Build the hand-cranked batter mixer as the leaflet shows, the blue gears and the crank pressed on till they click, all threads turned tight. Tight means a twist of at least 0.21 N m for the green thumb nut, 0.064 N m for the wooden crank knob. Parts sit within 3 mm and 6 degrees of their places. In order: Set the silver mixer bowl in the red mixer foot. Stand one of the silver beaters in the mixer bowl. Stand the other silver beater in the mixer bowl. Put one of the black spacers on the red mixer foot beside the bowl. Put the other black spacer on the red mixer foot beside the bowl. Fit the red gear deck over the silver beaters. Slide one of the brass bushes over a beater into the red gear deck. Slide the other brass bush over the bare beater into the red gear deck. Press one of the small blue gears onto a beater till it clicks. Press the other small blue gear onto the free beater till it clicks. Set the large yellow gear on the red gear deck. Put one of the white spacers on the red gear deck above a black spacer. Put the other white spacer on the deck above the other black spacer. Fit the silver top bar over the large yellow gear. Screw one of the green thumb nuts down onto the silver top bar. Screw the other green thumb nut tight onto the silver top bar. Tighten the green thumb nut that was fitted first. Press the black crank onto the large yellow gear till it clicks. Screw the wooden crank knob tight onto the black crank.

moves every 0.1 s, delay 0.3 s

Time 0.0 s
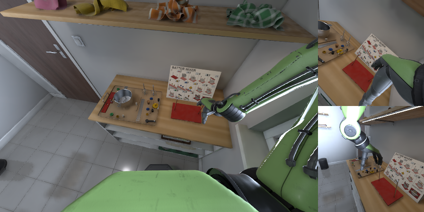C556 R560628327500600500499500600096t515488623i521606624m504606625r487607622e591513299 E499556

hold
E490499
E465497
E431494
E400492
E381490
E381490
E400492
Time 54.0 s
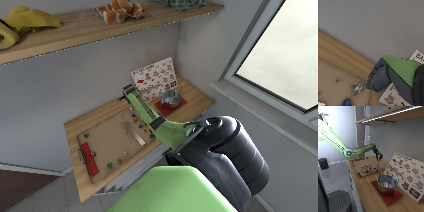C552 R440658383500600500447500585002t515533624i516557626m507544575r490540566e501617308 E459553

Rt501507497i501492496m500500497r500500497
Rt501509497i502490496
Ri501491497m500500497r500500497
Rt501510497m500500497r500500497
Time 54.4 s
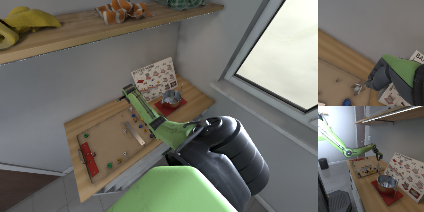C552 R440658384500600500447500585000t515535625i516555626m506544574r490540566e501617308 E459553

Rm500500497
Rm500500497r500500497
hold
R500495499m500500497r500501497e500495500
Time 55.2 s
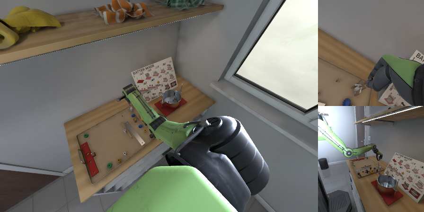C553 R440658383500600500447500585000t515536624i516554625m506544567r490541559e501617308 E459553

hold
hold
hold
hold
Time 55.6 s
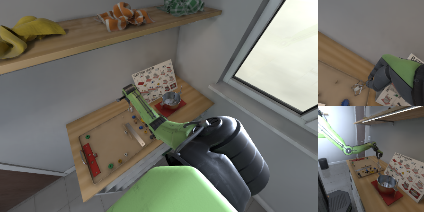C552 R440658384500600500447500585000t515536624i516554625m507544564r490542557e501617308 E459553

R500484500
R502469502501502501500
R505454505502504502500
R510451506501505502500
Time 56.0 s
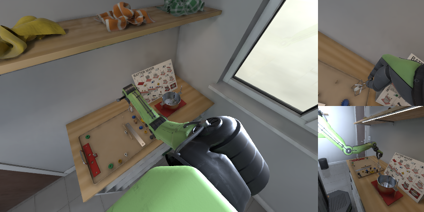C552 R440658383500600500447500585000t515536624i516554625m507544563r490542556e501617308 E459553

R517447508502507502500
R523449509502509502500
R530453510501512501500
R536458511501514501500
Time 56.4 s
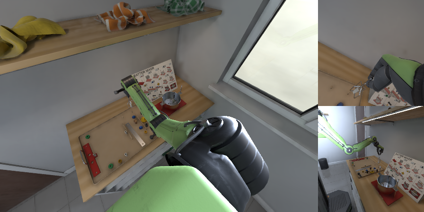C552 R443640385498600502452497588000t515536624i516554625m507544563r490542556e502616310 E459553

R543465512501516501500
R547471512502517500500
R550477512501518500500
R551482512501519500500
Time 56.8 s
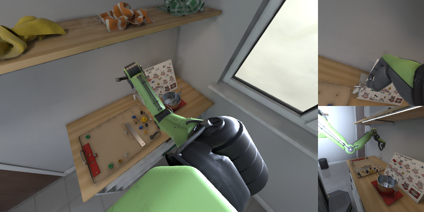C552 R456621390496600505468494595000t515536624i516554625m507544563r490542556e507613317 E459553

R551489511500520499500
R551494510500520499500t503509498m500501499r500501499
R550499509500519499500
R549503509500519499500
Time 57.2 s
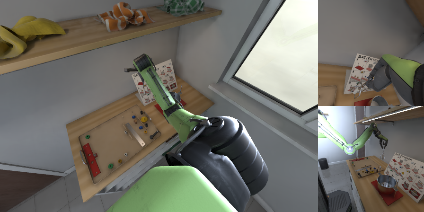C552 R475612395497600508494492599000t515536624i516554625m507544563r490542556e519610323 E459553

R548508508500519499500
R547514507500520499500
R545520506499519499500
R542526505499518499500
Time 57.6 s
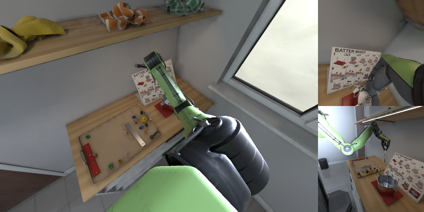C552 R495612399500600508521492597000t515536624i516554625m507545563r490543555e532608326 E459553

R535531503499515499500
R528533502499512500500
R519531500499509500500
R513528499499506501500
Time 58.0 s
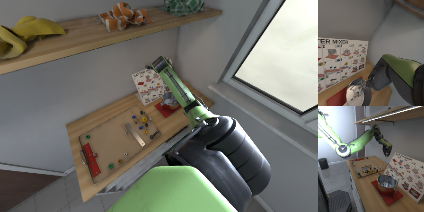C552 R513622401503600507546492589000t515536624i516554626m507545563r490543555e544607325 E459553

R507523499499504501500
R504516499
R502496500501501500500
R500475501502501499500
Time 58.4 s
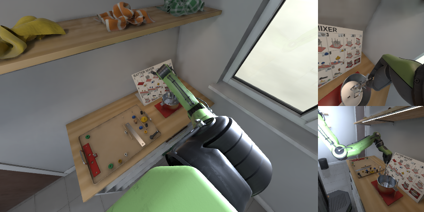C552 R520634401503600505556494583000t516536624i516554625m507545563r490543555e549608322 E459553

R499458502503501499500
R499450502504501499500
R500447501504501499500
R500446501505501500500
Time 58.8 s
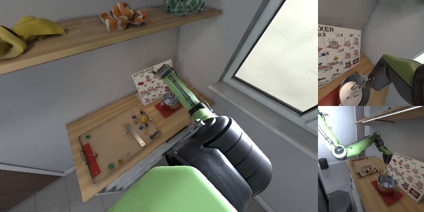C552 R521630401504600506557493582000t516536624i516554625m507545563r490543555e550608322 E459553

R500446501506499500500
R500451501506497499500
R500483500502499499500
R500518499498501500500
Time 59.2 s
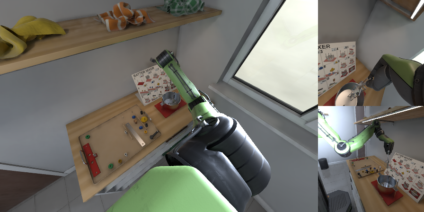C552 R521609402504599513558487580000t516536624i516554625m507545563r490543555e549602328 E459553

R500544499495501500500t501509497
R500552500495499500500
R500554500496499500500
R499552498496498501500
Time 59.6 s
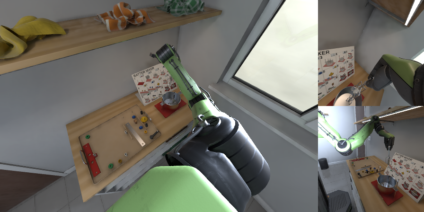C552 R521606403504599514557486581000t516536624i516554626m507545563r490543555e549599331 E459553

R499546498497498501500
R500541498497498501500
R501535498497499501500
R500530498
